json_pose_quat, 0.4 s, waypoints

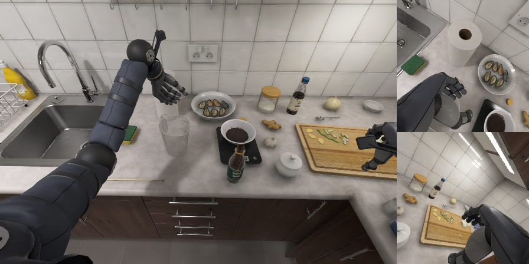R 559 -297 262, 36 -7 -93, 92 -16 37, 80, tips 15 -1 124, 21 94 125, 4 95 125, -13 95 122, -27 96 107. L 672 276 241, 29 -69 -66, -35 -72 60, 35, tips 15 -22 124, 21 -72 125, 4 -72 125, -12 -73 122, -27 -75 109. Base. Head 18 45. Camera 128 26 636, 67 22 -71, 32 -95 0
{"right": {"position": [0.559, -0.297, 0.262], "rotation": [0.144, 0.753, 0.631, 0.120], "gripper": 0.080, "thumb": [0.015, -0.001, 0.124], "index": [0.021, 0.094, 0.125], "middle": [0.004, 0.095, 0.125], "ring": [-0.013, 0.095, 0.122], "little": [-0.027, 0.096, 0.107]}, "left": {"position": [0.672, 0.276, 0.241], "rotation": [0.358, 0.904, -0.114, 0.206], "gripper": 0.035, "thumb": [0.015, -0.022, 0.124], "index": [0.021, -0.072, 0.125], "middle": [0.004, -0.072, 0.125], "ring": [-0.012, -0.073, 0.122], "little": [-0.027, -0.075, 0.109]}, "base": [0.000, 0.000, 0.000], "head": [0.321, 0.785]}

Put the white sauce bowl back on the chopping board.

{"right": {"position": [0.559, -0.298, 0.262], "rotation": [0.144, 0.752, 0.631, 0.121], "thumb": [0.015, 0.000, 0.124], "ring": [-0.012, 0.095, 0.122]}, "left": {"position": [0.685, 0.122, 0.231], "rotation": [0.420, 0.874, 0.119, 0.213], "gripper": 0.037, "thumb": [0.015, -0.021, 0.124], "index": [0.021, -0.073, 0.125]}}
